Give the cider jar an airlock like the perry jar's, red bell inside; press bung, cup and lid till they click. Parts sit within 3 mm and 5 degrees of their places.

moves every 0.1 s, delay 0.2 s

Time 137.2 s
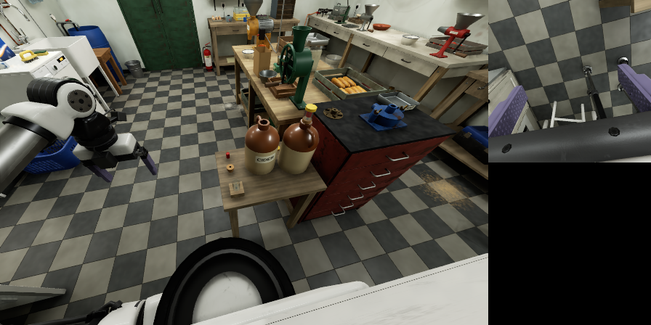C550 R419597318500600500598500520110e408560231

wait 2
B501502499
B502504497
B503507495
B504509493
B506510492
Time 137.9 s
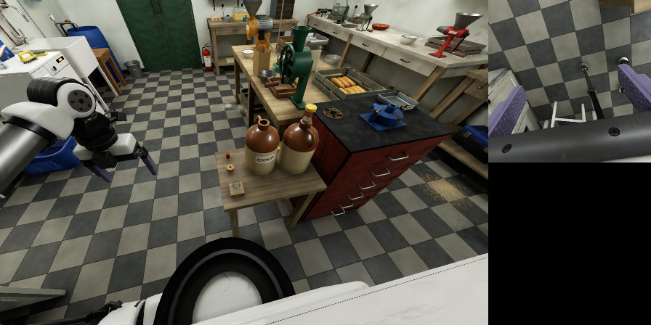C550 R419597318500600500598501520110e408560231

B507512491
B508514490
B508517488
B509519486
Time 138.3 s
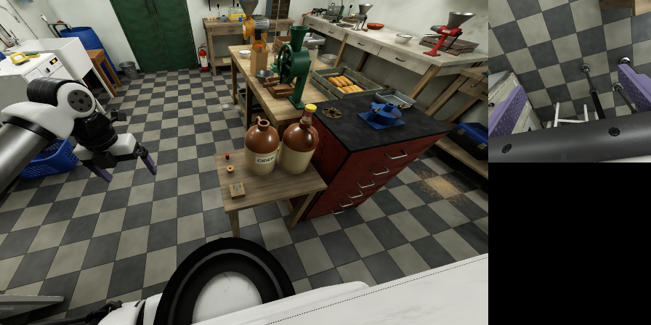C550 R419597318499600500598501520110e408559230

B511520484
B512522483
B513524482
B513526481
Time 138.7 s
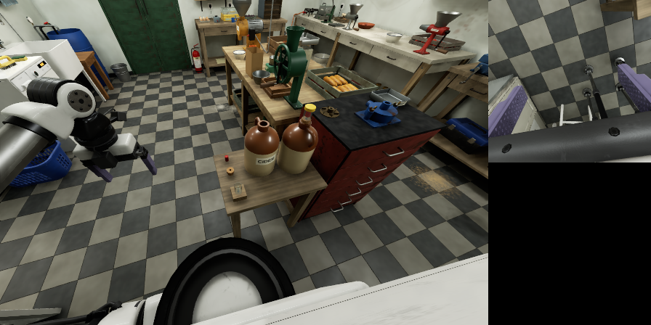C550 R419597318500600500598501520110e408560231

B514527480
B516529478
B517531477
B517532476
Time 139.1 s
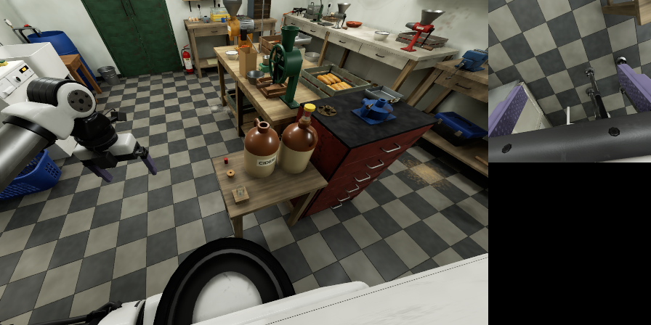C550 R419597318500600500598501520110e409559230

B518534475
B519535473
B520536472
B520538471
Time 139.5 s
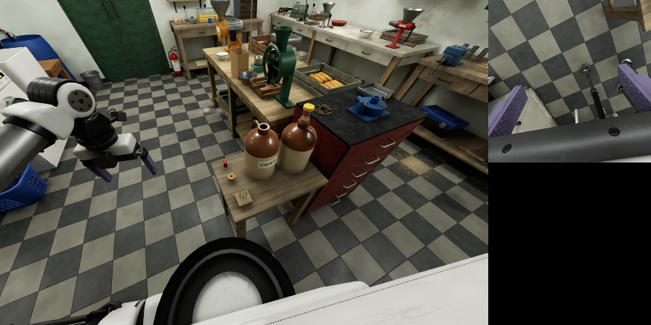C550 R419597318499600500598501520110e409560230

B521539471
B522540470
B523541469
B523542468
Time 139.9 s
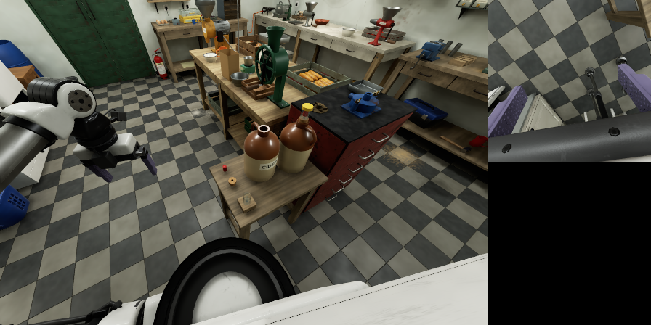C550 R419597318499600500598501520110e408560231

B523543468
B523544467
B524545466
B525545466
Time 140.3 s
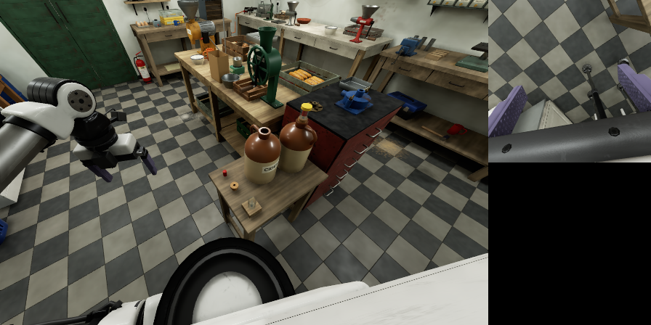C550 R419597318500600500598501520110e408559231

B525545466
B525546465
B526547464
B526547464
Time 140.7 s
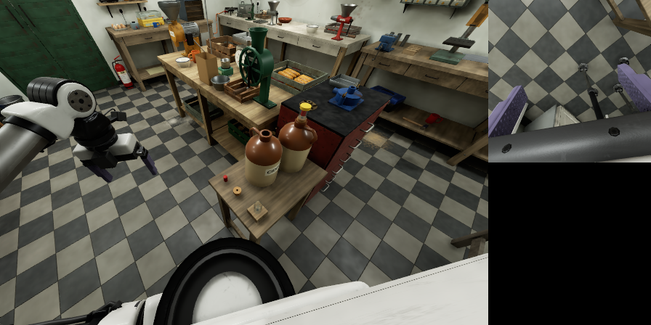C550 R419597318500600500598501520110e408559231

B526547465
B526547465
B526547465
B526547464
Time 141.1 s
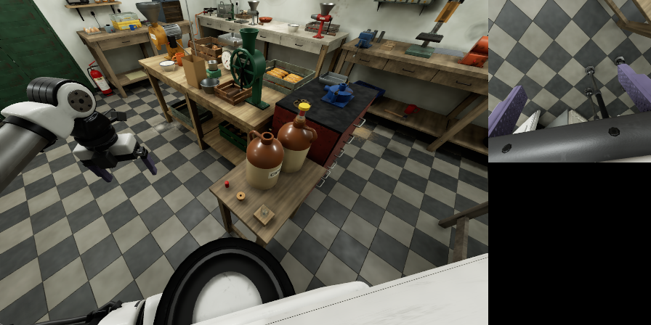C550 R419597318499600500598501520110e410559229

B526547464
B525546465
B525546465
B525546465
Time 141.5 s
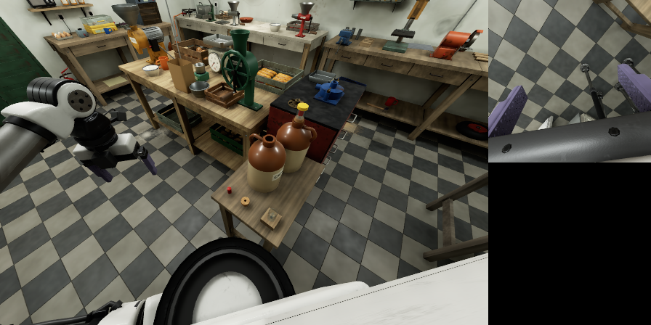C550 R419597318500600500598501520110e410559229

B525545466
B524544467
B524544467
B524543467
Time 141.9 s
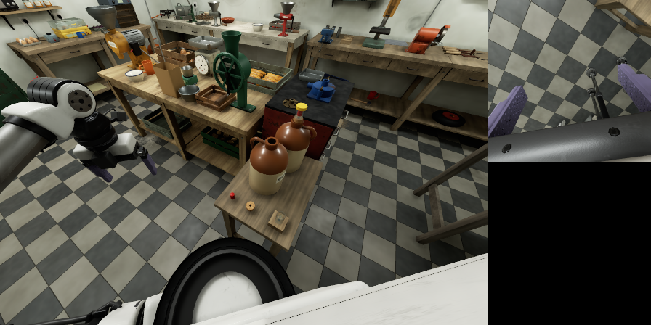C550 R419597318500600500598501520110e408559231

B523543468
B522542469
B522540469
B522539470
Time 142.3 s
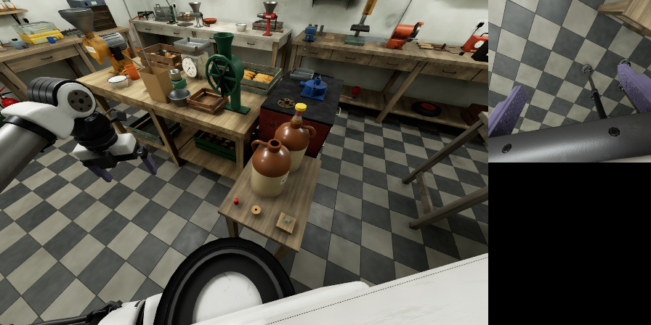C550 R419597318500600500598501520110e408559231

B521538471
B520537472
B519535473
B518534475
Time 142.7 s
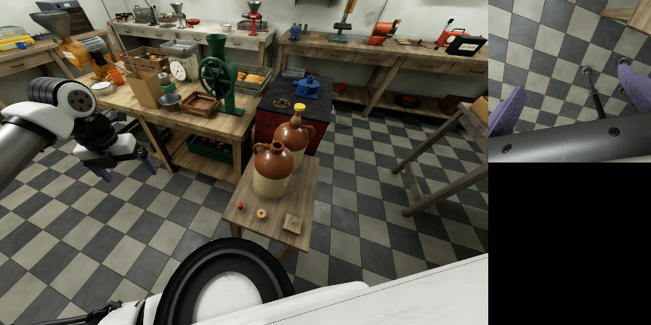C550 R419597318500600500598501520110e410559229

B517533476
B516531477
B516529478
B515528479
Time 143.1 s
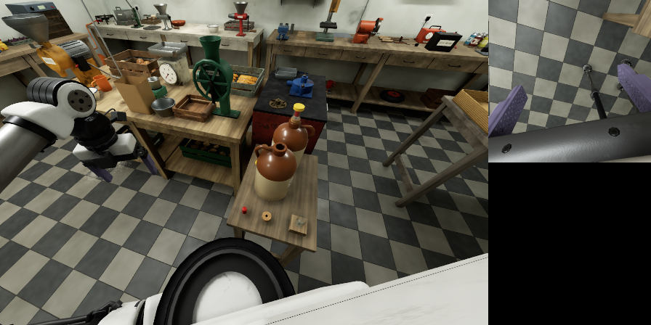C550 R419597318500600500598501520110e410559230

B514526480
B513524481
B512523483
B511521485
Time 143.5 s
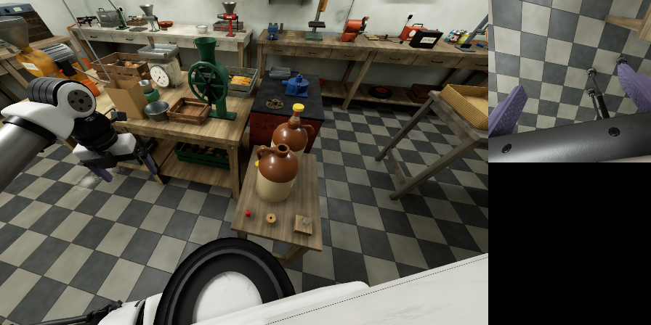C550 R419597318500600500598500520110e408559231

B510519486
B509517487
B507515489
B506513491
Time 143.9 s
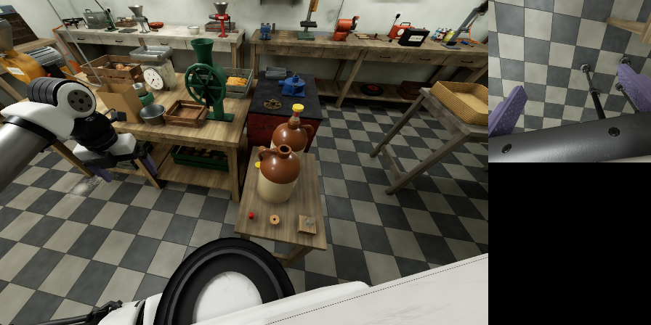C550 R419597318500600500598500520110e409559230

B506511492
B505509493
B504506495
B502504496
